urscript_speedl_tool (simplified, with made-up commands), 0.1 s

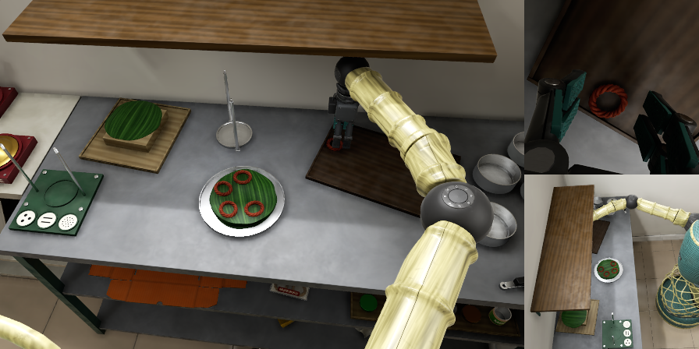R 202 899 862, 0 100 0, -13 0 -99, 67. Base. Camera 958, -3 78 62, 100 4 0

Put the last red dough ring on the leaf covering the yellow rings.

speedl(in_tool([0.000, 0.002, 0.063, 0.00, 0.00, 0.00]), a=5)
rq_move(102)
set_base([0.000, 0.000, 0.00])
